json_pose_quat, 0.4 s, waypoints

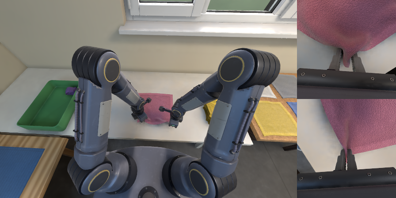R 352 -133 23, 6 2 -100, 97 -22 5, 3. L 372 75 17, 3 -4 -100, -75 -66 0, 25. Base. Head 3 55. Camera 45 3 728, 57 3 -82, 5 -100 0
{"right": {"position": [0.352, -0.133, 0.023], "rotation": [0.010, 0.780, 0.625, 0.031], "gripper": 0.003}, "left": {"position": [0.372, 0.075, 0.017], "rotation": [0.010, 0.911, -0.411, 0.024], "gripper": 0.025}, "base": [0.000, 0.000, 0.000], "head": [0.051, 0.960]}

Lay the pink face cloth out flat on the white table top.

{"right": {"gripper": 0.020}, "left": {"position": [0.372, 0.074, 0.018], "rotation": [0.010, 0.911, -0.411, 0.023], "gripper": 0.045}}
